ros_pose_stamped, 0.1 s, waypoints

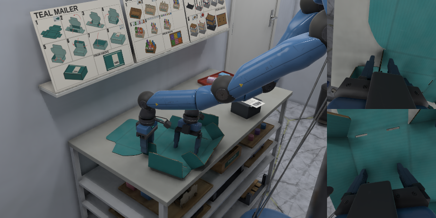R 506 71 18, 5 25 -97, 98 -18 0, 87. L 657 154 47, 2 0 -100, -18 -98 0, 40. Base. Camera 259 1201 840, 26 -84 -48, -95 -30 0
right_pose: {position: {x: 0.5059, y: 0.0715, z: 0.0178}, orientation: {x: -0.763, y: -0.633, z: -0.101, w: 0.083}}
right_gripper: {position: 0.0873}
left_pose: {position: {x: 0.6572, y: 0.1540, z: 0.0469}, orientation: {x: 0.996, y: -0.089, z: 0.011, w: 0.001}}
left_gripper: {position: 0.0400}
base: {forward: 0.0000, left: 0.0000, turn_left: 0.000}

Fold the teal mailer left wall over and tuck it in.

right_pose: {position: {x: 0.5038, y: 0.0712, z: 0.0053}, orientation: {x: -0.761, y: -0.636, z: -0.097, w: 0.080}}
right_gripper: {position: 0.0880}
left_pose: {position: {x: 0.6593, y: 0.1546, z: 0.0436}, orientation: {x: 0.996, y: -0.089, z: 0.010, w: 0.002}}
base: {forward: 0.0000, left: -0.0006, turn_left: 0.000}
